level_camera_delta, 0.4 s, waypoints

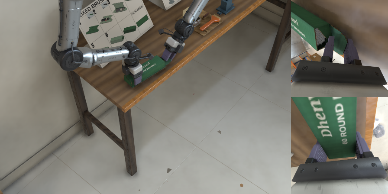R -103 1333 1196, -1 100 0, 63 0 -77, 62. L 68 1346 1339, -49 77 -41, 59 64 49, 26. Base. Camera 1378, -2 78 63, 100 3 0

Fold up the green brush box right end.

R502499501501500499490 L487495489500500499484
